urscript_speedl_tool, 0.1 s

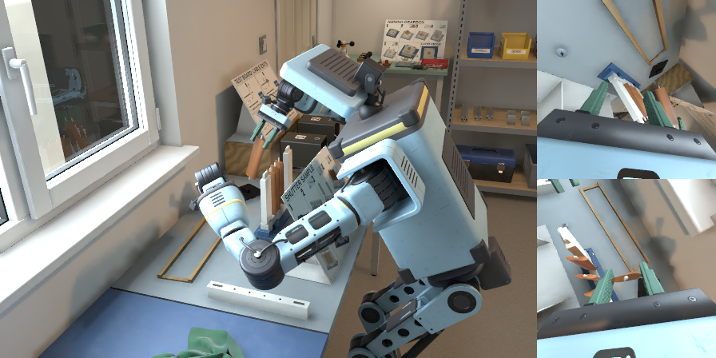R -51 634 1695, -55 79 -29, -75 -31 58, 45. L -140 729 1413, 16 73 67, -36 -59 73, 63. Base. Camera 914, -1 42 91, 100 3 0

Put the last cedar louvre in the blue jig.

speedl(in_tool([-0.173, -0.100, -0.038, 0.37, -0.23, 0.73]), a=5) # right
rq_move(175) # right
speedl(in_tool([-0.006, -0.242, -0.052, 0.59, 0.40, 0.69]), a=5) # left
rq_move(154) # left
set_base([0.000, 0.000, 0.00])
